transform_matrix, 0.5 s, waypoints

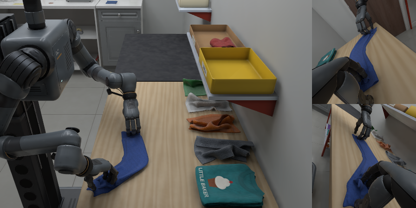R 290 -332 21, 3 3 -100, 67 74 4, 41, tips 17 18 124, 26 76 125, 6 76 125, -15 76 121. L 373 -7 19, 0 -3 -100, -23 97 -3, 44, tips 17 -18 124, 26 -79 125, 6 -79 125, -15 -76 121. Base. Camera 477 -1061 782, 1 86 -51, 100 -1 0
right matrix: -0.745 0.666 0.027 0.290 0.667 0.745 0.029 -0.332 -0.001 0.040 -0.999 0.021; gripper: 0.041; thumb: 0.017 0.018 0.124; index: 0.026 0.076 0.125; middle: 0.006 0.076 0.125; ring: -0.015 0.076 0.121
left matrix: -0.973 -0.229 0.004 0.373 -0.229 0.973 -0.035 -0.007 0.004 -0.035 -0.999 0.019; gripper: 0.044; thumb: 0.017 -0.018 0.124; index: 0.026 -0.079 0.125; middle: 0.006 -0.079 0.125; ring: -0.015 -0.076 0.121
base: 0.000 0.000 0.000

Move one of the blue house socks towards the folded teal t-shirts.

right matrix: -0.752 0.659 0.029 0.291 0.660 0.752 0.017 -0.332 -0.011 0.031 -0.999 0.038
left matrix: -0.969 -0.249 0.000 0.374 -0.249 0.968 -0.021 -0.003 0.005 -0.020 -1.000 0.046; gripper: 0.041; index: 0.026 -0.076 0.125; middle: 0.006 -0.075 0.125
